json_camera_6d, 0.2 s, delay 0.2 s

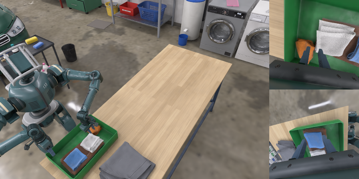R -537 403 1270, 25 80 55, -76 -18 62, 51. L -322 305 1488, 13 62 77, -57 69 -45, 26. Base. Camera 1350, -4 -72 -69
{"right": {"position": [-0.537, 0.403, 1.270], "rotation": [-0.596, 0.575, -0.561, -0.762, -0.185, 0.620], "gripper": 0.051}, "left": {"position": [-0.322, 0.305, 1.488], "rotation": [0.813, 0.381, -0.441, -0.568, 0.687, -0.454], "gripper": 0.026}, "base": [0.000, 0.000, 0.000]}

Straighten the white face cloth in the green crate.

{"right": {"position": [-0.537, 0.403, 1.271], "rotation": [-0.596, 0.575, -0.561, -0.762, -0.185, 0.620], "gripper": 0.051}, "left": {"position": [-0.302, 0.343, 1.487], "rotation": [0.817, 0.376, -0.438, -0.573, 0.614, -0.543], "gripper": 0.022}, "base": [0.000, 0.000, 0.000]}
